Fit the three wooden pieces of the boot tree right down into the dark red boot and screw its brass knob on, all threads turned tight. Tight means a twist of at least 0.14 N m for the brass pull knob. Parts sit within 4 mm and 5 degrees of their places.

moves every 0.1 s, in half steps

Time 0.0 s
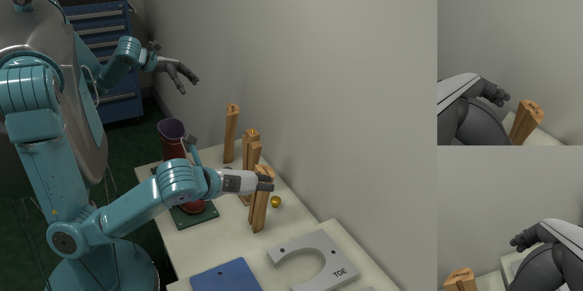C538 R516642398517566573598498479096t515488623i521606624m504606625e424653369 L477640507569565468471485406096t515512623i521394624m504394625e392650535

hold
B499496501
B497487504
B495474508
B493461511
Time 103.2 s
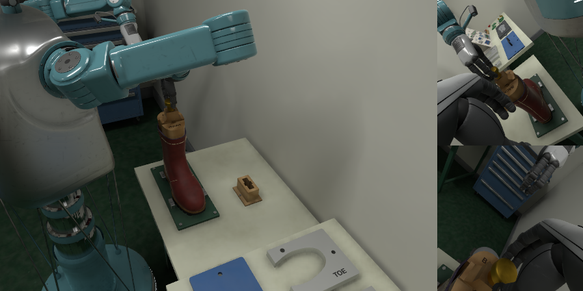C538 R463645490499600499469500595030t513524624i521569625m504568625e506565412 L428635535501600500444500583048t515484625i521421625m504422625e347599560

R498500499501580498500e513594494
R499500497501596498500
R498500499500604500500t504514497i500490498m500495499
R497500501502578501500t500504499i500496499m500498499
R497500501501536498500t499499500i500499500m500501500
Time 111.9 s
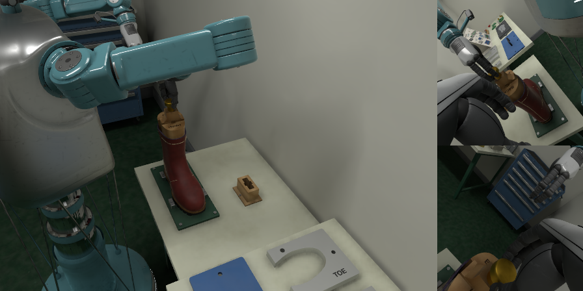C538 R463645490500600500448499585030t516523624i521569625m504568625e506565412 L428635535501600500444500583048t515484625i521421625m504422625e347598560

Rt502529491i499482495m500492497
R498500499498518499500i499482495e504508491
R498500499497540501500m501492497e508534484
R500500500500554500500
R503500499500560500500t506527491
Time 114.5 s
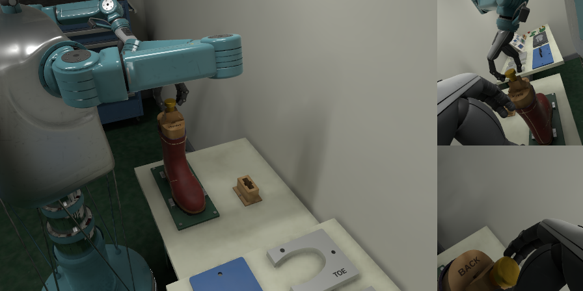C538 R463647489500600501581499559048t513515624i522579625m504577624e502583436 L425638532499594467421519558055t515488625i521419625m504419625e337604559

Rt503507501i500495500m500497501 L539518463471474505500
Ri500495500m500496501 L539518463471474505500e512522493
Rt499505500i500495500m500495500 L540518461473474504500
Rt499504500i500495500m500495500 L540518461473474504500
Rt500504500i500495500m500495500 L540518461472474506500
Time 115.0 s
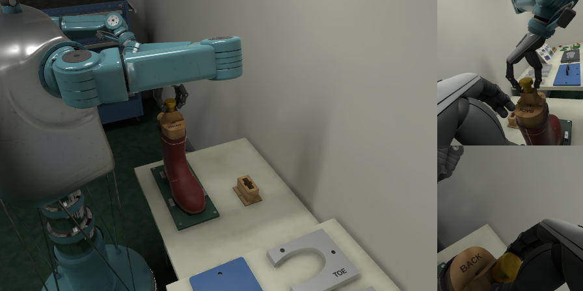C538 R463648489500600500581500559034t515522624i521571625m504573625e502583436 L434641522504584446410526534055t515488625i521419625m504419625e341611556

Rt500504500i500495500m500495500 L540518461472474506500
Rt500505500i500495500m500495500 L540518461472474506500
Rt500505500i500495500m500495500 L540518461473474504500
Rt500500499i500500499m500495500 L540518461473472504500
R500502500t500499500m500495500 L538518460472474506500
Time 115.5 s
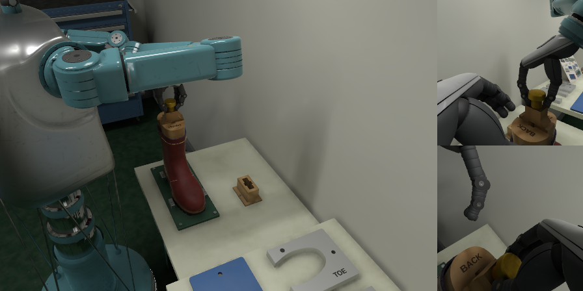C538 R463648489500600500581500559023t515527625i521566626m504564625e502583436 L446646510516567428403526502055t515488625i521419625m504419625e344619553

R500508500500506500500m500495500 L538518460471474505500e516520487
R500512500500510500500i500501500m500495500 L538518460471474505500
R498508499500508500500i500502501m500495500 L538520460473474504500
L537520462475474505500
R498508499t501508499i500498500m500499500 L530518465481480504500
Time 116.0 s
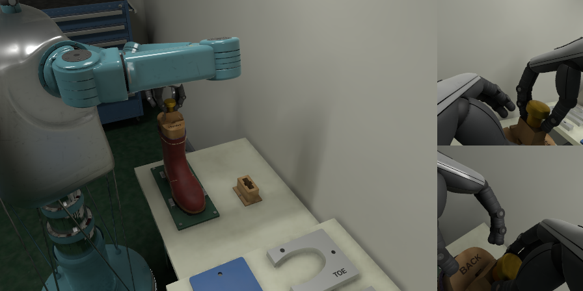C538 R463649489501600501584499554023t515525625i521567625m504559625e502584438 L456650500530550419405519477055t515488625i521419625m504419625e349623549

Rt502518496i499492498m500497498 L524516468486486503500
Rt502526491i499486495m500494496 L519518472
R498508499t503527490i499487495m500491496 L515520474
Ri500487496m501489496 L513520477500500500500e529486503
L511516483e530480505
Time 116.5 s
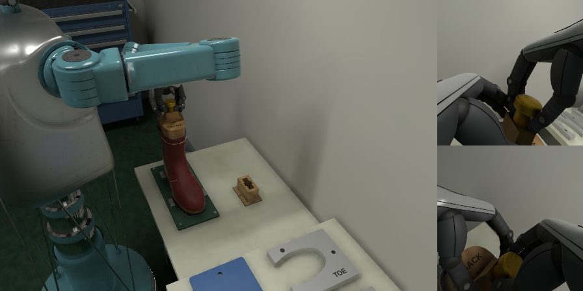C538 R462649489500600500584500554018t515529624i521564624m504559624e502585438 L461655491536544418407515467055t515488625i521419625m504419625e357621549

L505508492
L501504498
hold
hold
hold
R499516502 L503518499e481552471
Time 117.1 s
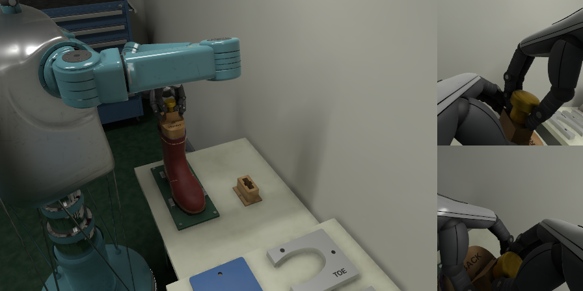C538 R463649489500600500584499554018t516528624i522563624m505559625e502585438 L462656490536544418407515467055t515488625i521419625m504419625e359620550

R499526502 L504536501e472584448
R498534499 L503542502e477570451
R498538499t502527491m500491497 L501538503t497500500e489542466
R498538499 L500536500t494500500m498499501
R505502503500500500500 L505502503500500500500t492500500m498499502
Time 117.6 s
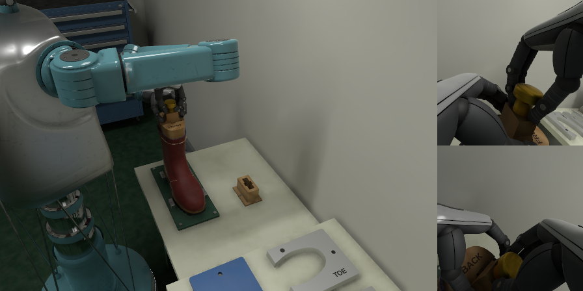C538 R463650489501600502584498554018t515528624i521563624m504559624e502585437 L462659490537542417407517467054t522487625i521419625m508418624e354633541

Lt489501500m497499502
Lt489501499m497499501
Lt489499499m497499500
L501506503502500501500t488499499
Rt502525491i499489496m500493497 Lt488500499i500498500m498499500
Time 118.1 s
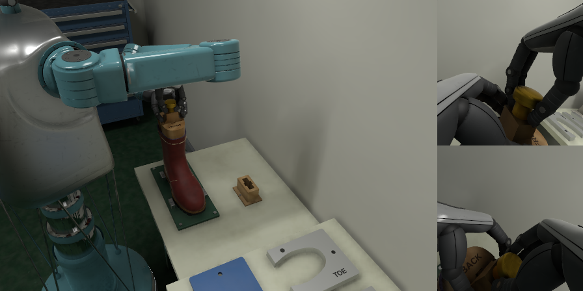C538 R463650489501600502584498554018t515527625i522562624m504558625e502586437 L463658490537542417407516467057t519489624i521419625m503417626e355632542

R502502504499498502500t501512497i499495499m500497499 L502502501503500502500t488502499i500496500m499496500
R501496503497496501500t500499500i500501500m500501500 L501496503504500505500t487503499
L499490504504500505500m500496500
R499496502t500498500i500502500m500502500 L498486503t489502499m501499500
Rt500499500i500502500m500502500 L497488501m501501500
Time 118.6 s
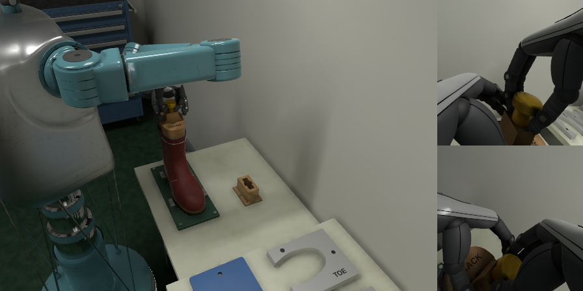C538 R463649489501600500584499555022t515525625i522564625m504560625e502585437 L463656491536544418407514467063t509492624i521415625m503413626e358623548

R500498500499500502500t500497500i500504500m500504500 Lt495501499
Rt500494499i500511500m500512500 Lt499501500
Rt500495499 Lt503500500i500501500m501501500
Rt500498500i500505501 Lt507498501
Rt500501500i500499501 Lt507491500i500506500m500503499
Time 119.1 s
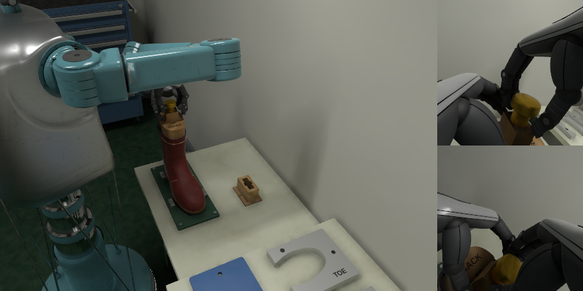C538 R463649489500600500584500555038t515520624i522574625m504572625e502585437 L463656490536544418407514467062t511492624i521416625m504415626e359622548

Lt506482499i500511499m500506499
Lt502498500i500502500m500503500
Lt501502500
Ri499501500 Li500496500
hold
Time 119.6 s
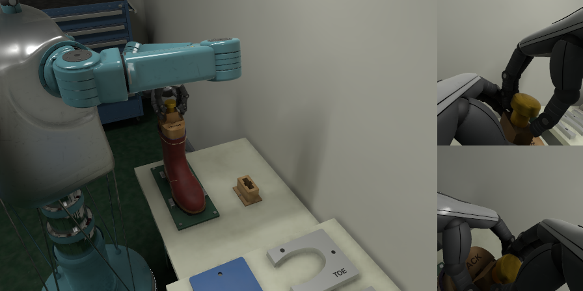C538 R463649489500600500584500555036t515521624i521572626m504572625e502585437 L463656490535544418407514467055t515488624i521419625m504419625e359622548

Li500499500
L500500500
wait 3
Lt500499500
R499500502
hold
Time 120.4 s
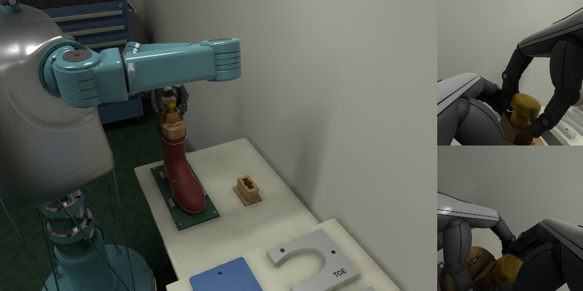C538 R463649489500600500584500555036t515521624i521573626m504572625e502585437 L463656490536544418407514467056t515489624i521418625m504418625e359622548

hold
hold
R498500499
R498500496t500503500i500497500m500498500 Lt500499501
R498500496t500505500i500494500m500496500
Rm500496500
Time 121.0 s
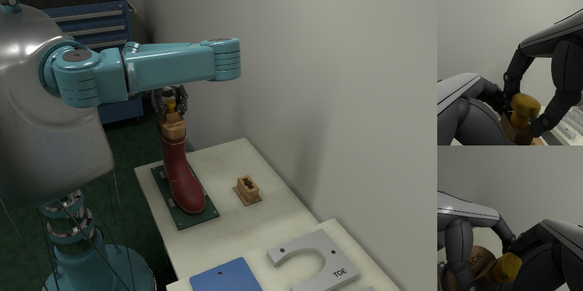C538 R462649489500600500584500555030t516524624i521569626m504570625e502585437 L463656490536544418407514467056t515489625i521418625m504418625e359622548

Rt500504500i500494500m500496500
Rt500504500i500494500m500496500
Ri500499499m500496500
Rt499499500i500500499m500496500
Rm500496500 Lt500499499
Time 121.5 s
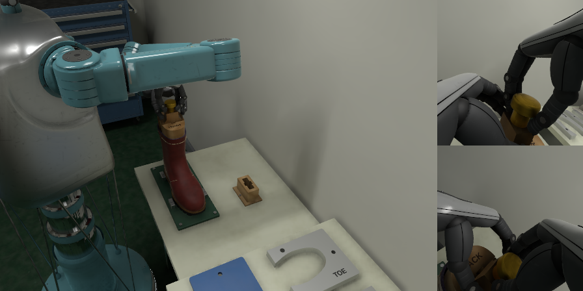C538 R462649489500600500584500555024t516527624i521567625m504564625e502585437 L463656490536544418407514467055t515488625i521418625m504418625e358622548

Rm500496500
Rt500499500i500501500m500496500
Rm500495500
Rt501509498i500495499m500498499
Rt501515496i500491498m501497498
Rt501512497i500493498
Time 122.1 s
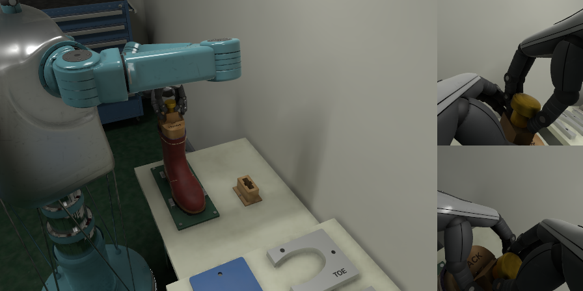C538 R462649489500600500584500555019t515529624i521565625m504561625e502585437 L463656490536544418407514467055t515488624i521418625m504418625e358622548

Rt501512497i500493498m500496498
Rt501514497i500491498m500494498
Rt501515496
Rt501516496i499490498
R499500502i499489497m500494498
hold
R499502502t501508498i500495499m500497499 Lt500499501
R500506500t501500500i501500500m501500500 L499502497
Rt500499500i500501500m500501500 L499502497499498497500
R500498500500500500500t500498500i500502500m500502500
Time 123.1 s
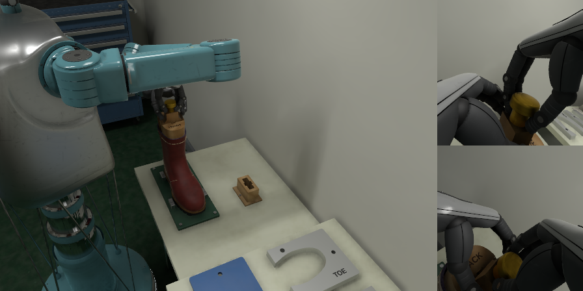C538 R462650489500600500584500555019t515528624i522565625m504561625e502585437 L463656490536544418407514467055t515488625i521418625m504418625e358623548

R499496502t500498500i500503500m500503500 Le498500499
R499496502t500498500i500503500m500503500
R500498500t500491500i500509500m500512500 L500500500t499505499i500495500m500494500
Rt500484500i500514500m500517500 Lt499506499
Rt500481500i500517500m500518500
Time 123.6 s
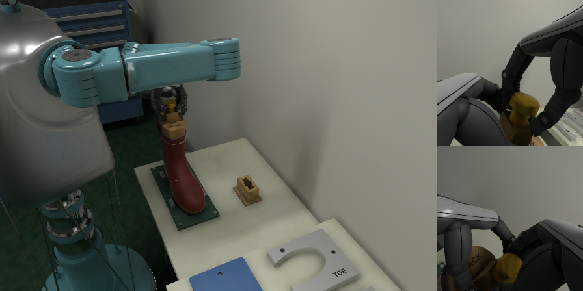C538 R462649489500600500584500555040t515519624i522575625m504573625e502585438 L463656490537544418407515466062t515491624i521414625m504414625e358623548

Rt500481500i500518500m500517500 Lt500503500
Rt500483500i500520500m500518500
Rt500483500i499525498m501519501 Lt501500500
Rt500486499i499525495m501524499 Li501505501
Ri499522493m501524498 Li501509501
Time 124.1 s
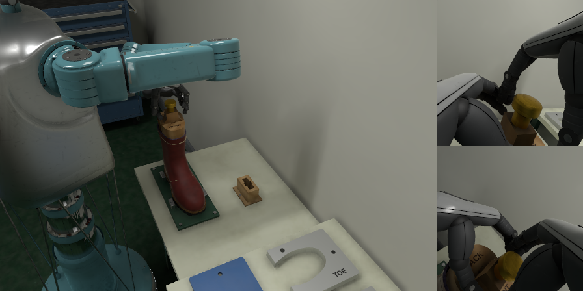C538 R461649489500600500583500556090t515491624i521597627m504596626e501585438 L463656491537544418407515466071t515494624i520403624m504413625e358623548

R509482501i499519492m500522496 L492498502i502513502e492502502
R513454499i499518492m500520496 L484494513i502517502e477508502
R525430490i499517492m500519495 L475490531i501520502e457518496
R538422479i499518491m499509497 L468486548i500520502
R541432467i501500500m500492502 L470478564i500501500
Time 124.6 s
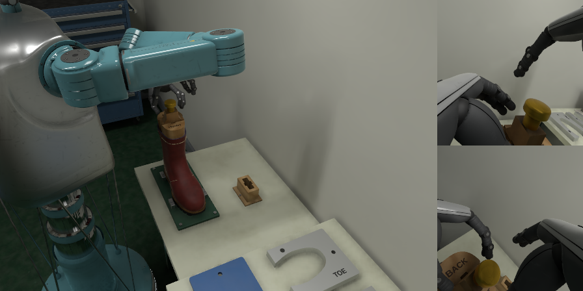C538 R465637486500600500583500555096t515488623i520614621m505619622e504578431 L460653498537544418407515466063t515494624i522419626m504413625e351625548

R543442464i501493503m500488503 L469480566i500494500
R538454468m500490503e511470433 L470482564
R524468478i500497501 L473484559i499496500
R512482489 L479488546
R507494497 L487492530
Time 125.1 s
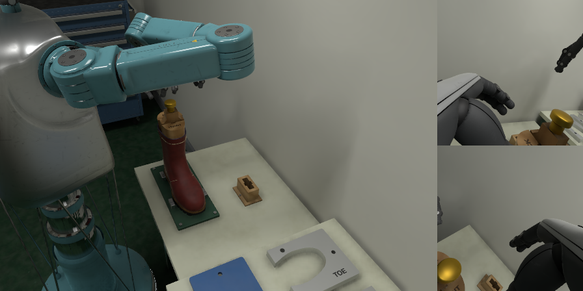C538 R473627479500600500584500555096t515488623i521603625m504607625e507571417 L453649513537544418407515466066t516494624i521413626m504413625e341627547

R503500499 L493496517
Ri500503499
hold
hold
hold
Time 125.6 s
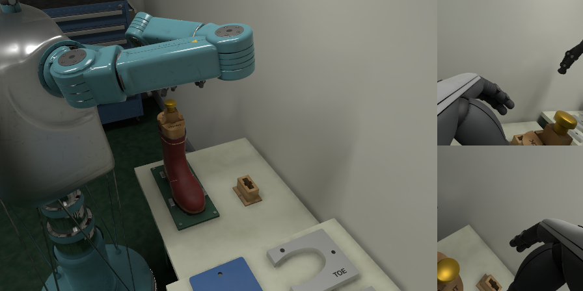C538 R474627479500600500584500555096t515488623i521605625m504607625e507571416 L452648515537544418407515466066t516494624i521413626m504413625e340626548

hold
hold
hold
hold
hold
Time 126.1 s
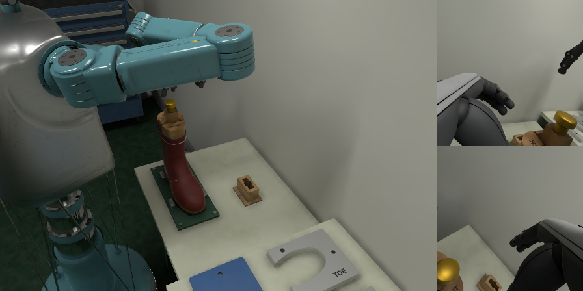C538 R474627479500600500584500555096t515488623i521605625m504607625e507571417 L452648515537544418407515466066t516494624i521413626m504413625e340626548

done
